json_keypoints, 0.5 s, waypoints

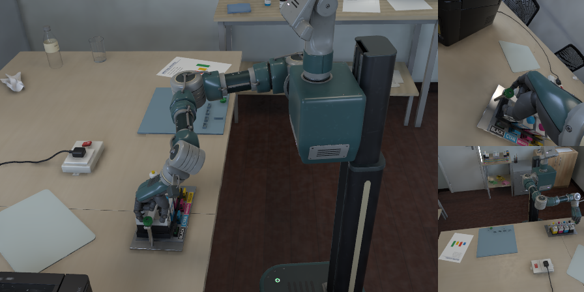R 508 168 860, 1 0 -100, 99 -13 1, 22, tips 15 24 124, 16 80 127, 6 44 74, -10 40 66, -21 39 60. Base. Camera 312 1151 1768, 1 -82 -57, -100 3 -5
{"arm": {"points": [506.4, 167.8, 979.7, 486.5, 170.7, 859.5, 528.5, 165.3, 859.9], "thumb": [15.3, 24.4, 124.3], "index": [15.6, 80.1, 126.6], "middle": [6.0, 43.5, 74.1], "ring": [-9.9, 40.4, 65.5], "little": [-21.5, 38.7, 59.6]}, "base": [0.0, 0.0, 0.000]}

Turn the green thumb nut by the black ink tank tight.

{"arm": {"points": [518.1, 146.1, 979.1, 500.2, 147.9, 859.0, 536.9, 143.1, 859.2], "thumb": [15.0, 24.2, 124.3], "index": [14.8, 68.1, 124.8], "middle": [5.8, 42.8, 73.7], "ring": [-9.9, 40.3, 65.4], "little": [-21.6, 39.7, 58.4]}, "base": [-0.4, -0.6, -0.001]}
